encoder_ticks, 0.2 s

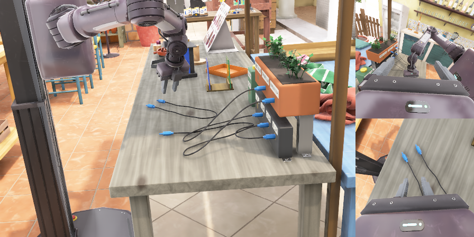R joints 108 45 -119 118 -46 20 -120, 394 -56 898, -13 47 -87, 96 26 0, 34. L joints 69 62 -39 110 -49 49 -91, 449 79 1235, -6 -98 -19, -98 2 18, 110. Torso joints 680. Base. Camera 150 -1510 1342, 17 92 -36, 97 -21 -8
3281,2563,699,3391,1529,2275,688,34,2836,2749,1602,3297,1486,2604,1016,110,680,0,0,2048

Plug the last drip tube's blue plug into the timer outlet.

3256,2512,702,3370,1549,2304,627,34,2835,2749,1602,3297,1486,2604,1016,110,680,0,0,2048
